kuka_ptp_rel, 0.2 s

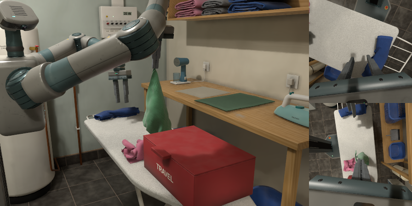R joints 118 40 -85 91 -62 104 -17, 580 -210 1224, 0 17 -99, 96 -26 -5, 2. L joints 112 38 -108 112 -72 72 -80, 551 137 996, 0 -14 -99, -50 86 -12, 50. Torso joints 664. Base. Camera 38 -1261 1369, 44 86 -25, 89 -46 -2

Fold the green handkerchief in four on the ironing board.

R: PTP_REL {A1 1.10, A2 -2.10, A3 1.04, A4 -1.85, A5 1.61, A6 -0.12, A7 -0.45}
R: GRIP(0.2)
